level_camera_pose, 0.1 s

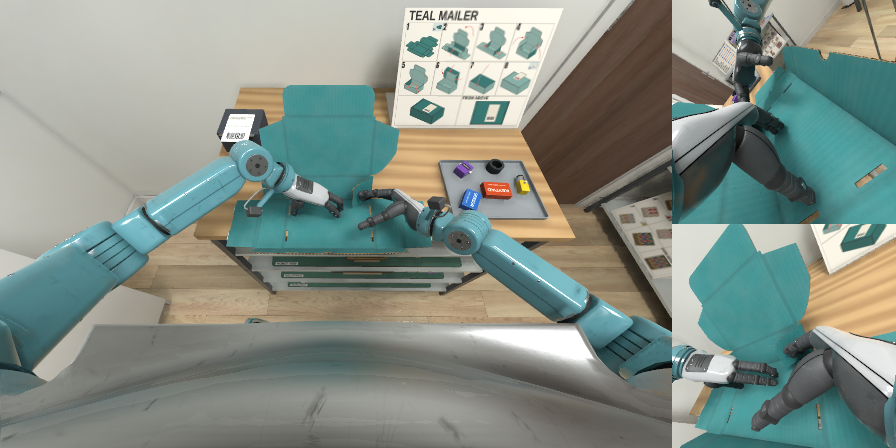R 66 480 298, -95 30 -1, 9 32 94, 96, tips 16 -12 123, 21 102 126, 4 106 125. L -52 534 319, 3 100 8, -100 3 1, 96, tips 15 11 123, 21 -104 125, 4 -105 125. Base. Head 0 62. Camera 548, 0 88 47, 100 0 0
R516620325405530499509532594096t500500500i500500500m500500500 L487633330503600508400503501096t500500500i500500500m500500500 B500500500 E500500

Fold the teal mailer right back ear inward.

R519622324405530497505527596096i501503499 L487637330501600507400501501096t499494501m499495500
